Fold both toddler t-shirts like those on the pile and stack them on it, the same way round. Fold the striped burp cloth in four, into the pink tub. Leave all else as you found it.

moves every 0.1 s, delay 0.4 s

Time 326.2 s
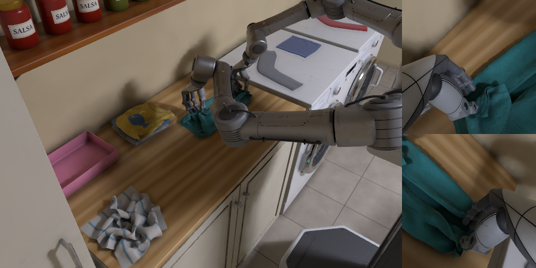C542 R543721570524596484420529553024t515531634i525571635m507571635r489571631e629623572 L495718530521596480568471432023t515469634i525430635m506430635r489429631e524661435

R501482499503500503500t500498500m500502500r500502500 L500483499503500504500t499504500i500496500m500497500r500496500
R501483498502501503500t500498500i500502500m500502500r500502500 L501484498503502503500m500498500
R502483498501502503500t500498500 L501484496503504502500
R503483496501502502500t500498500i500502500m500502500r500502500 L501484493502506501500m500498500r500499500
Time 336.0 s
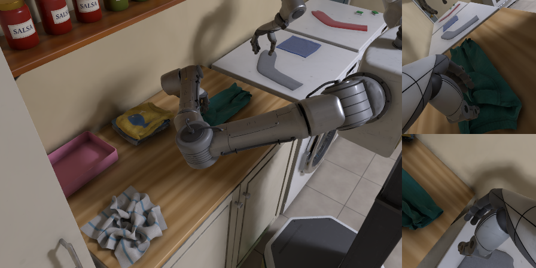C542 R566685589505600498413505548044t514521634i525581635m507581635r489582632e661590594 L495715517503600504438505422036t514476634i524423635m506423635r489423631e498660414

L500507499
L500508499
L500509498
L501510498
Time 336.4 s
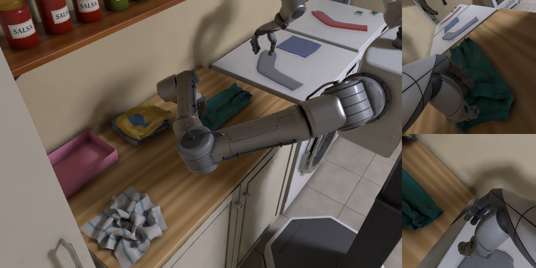C542 R566685589505600498413505548044t514521634i525581635m507581635r489582632e661590594 L494717514504600506438507422036t514476634i524423635m506423635r489423631e498661410

L501511498
L501512499e500502506
L501511499e500502506
L500506500e501504505
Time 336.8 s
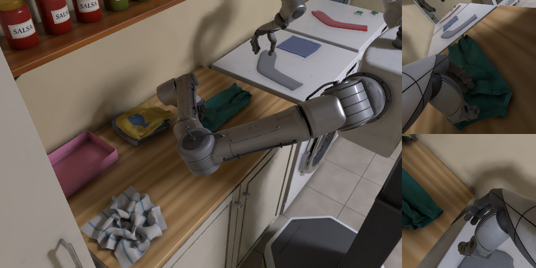C542 R566685589505600498413506548044t514521634i525581635m507581635r489582632e661590594 L493721514504600506438507422036t514476634i524423635m506423635r489423631e499663411

Re496499499
Lm500500501
Lt500499500i501499501
hold
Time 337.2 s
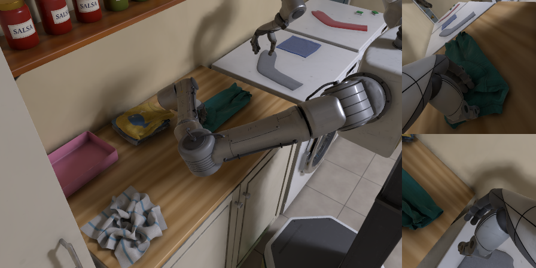C542 R566685589505600498413505548044t514521634i525581635m507581635r489582632e661590594 L493726514505600506438507422036t514476634i525424635m506423635r489423631e499664411

L501503499
Li500501500r500502500
Lt500493499i499504499m500502500r500506500
L502503500t501485497i499509498m500504499r500506500
Lt502477494i499513497m500507498
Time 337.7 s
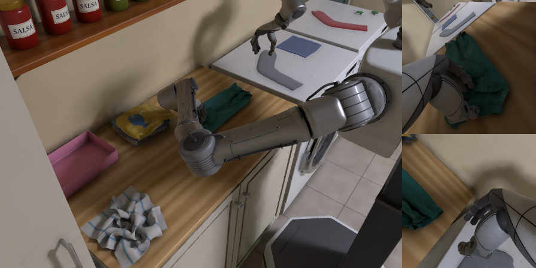C542 R566685589505600498413505548044t514521634i525581635m507581635r489582632e660590594 L493726514505600506438508422035t514475634i525424636m507424635r489423631e499665411

R500499499 L501503500t502473490i498517495m500509497r500503500
L501503500500500500500t501482493m500507498r500503500
L502502500t499491497i499509498m500505500r500504500
L502501500t499496499i500507499r500504500
L502501501t499494498i500508498m500503500r500504500
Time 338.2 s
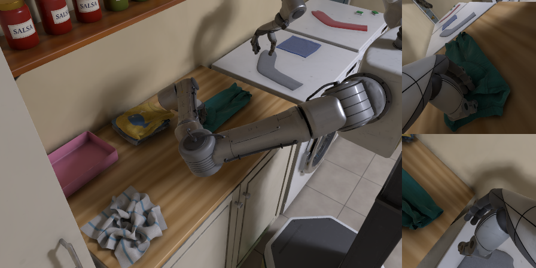C542 R566685589505600498413505548044t514521634i525581635m507581635r489582632e660590594 L494726514505600506438508422015t517461631i524431634m507428634r489429631e500665411

L502502501t499497500i500506499r500504500
L502502500t499498500i499504499m500502501r500503500
L503502500500500500500t499499500i499503500r500503500
L503502500t499497500i500503500m500502501r500503500
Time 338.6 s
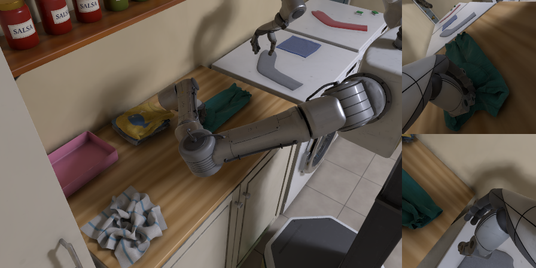C542 R566685589505600498413505548044t514521634i525581635m507581635r489582632e660590594 L494726515505600507438508422000t519450628i524438633m507435633r489433631e500665412

L502502501500500499500t499498500
L503502502t500488496i499507498m500503500r500502500
L504502502t501484493i498510497m500504499r500502500
L504502502t502476488i498514494m499506498r500502500
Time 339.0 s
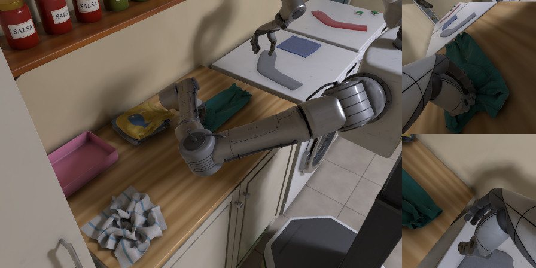C542 R566685589505600498413505548044t514521634i525581635m507581635r489582632e660590594 L495726516505600507438508422000t519452630i524441633m507438633r489438631e500665412

Lt503474486i498516492m499507497r500502500
L503503501t503474486i497517492r500502500
Lt502475486r500502500
L502502499t502475486i496518492m500504499
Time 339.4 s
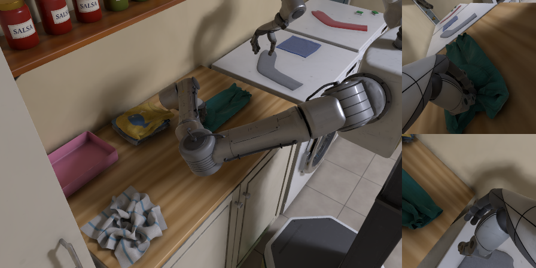C542 R566685589505600498413505548044t514521634i525581635m507581635r489582632e660590594 L495726517506600507438509422000t518452631i524442633m507441633r489441631e500666413

Lt502475486
Lt502475486i501520491r500501500
Lt503475486i501521491
Lt502475486i497521491m500504498r500501500
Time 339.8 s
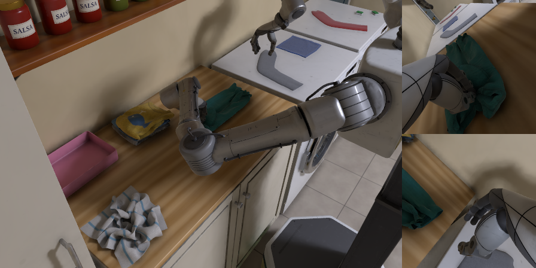C542 R566685589505600498413505548044t514521634i525581635m507581635r489582632e660590594 L496726517506600507438509422000t519449630i521441634m506446631r489443632e500666413

Lt502476486r500501500
Lt502476486
Lt502476487m500503499r500502500
Lt502476487m500503499
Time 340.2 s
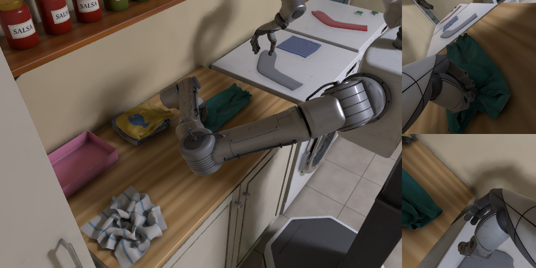C542 R566685589505600498413506548044t514521634i525581635m507581635r489582632e660590594 L496726518506600507438509422000t519447630i526441634m506447632r489444632e500666413

Lt502476487
L501500498499501501500t502476486i493520491m500503499
L502496498t502476486r500501500
L502493499499500502500t502476486i494523490m500503499
L502491500498500502500t502476486i497526488
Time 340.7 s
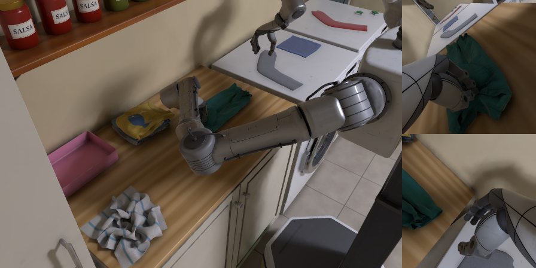C542 R566685589505600498413505548044t514521634i525581635m507581635r489582632e660590594 L496726518506600507438509422000t520445630i528442635m506449631r489446632e500666413

L502489501t502476486
L502489502499500501500t502475485m500503499r500501500
L502488501499500501500t502475485
L503488501499500501500t502476486
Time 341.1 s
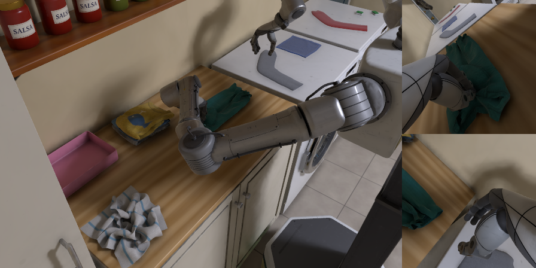C542 R566685589505600498413506548044t514521634i525581635m507581635r489582632e660590594 L496724517505600506438507422000t520445630i523438636m506450631r489447632e499665413

L504486502498500502500t502476485
L504485503498500502500t502475485
L505483505498500502500t502475485
L506483506498500502500t502475485r500497500
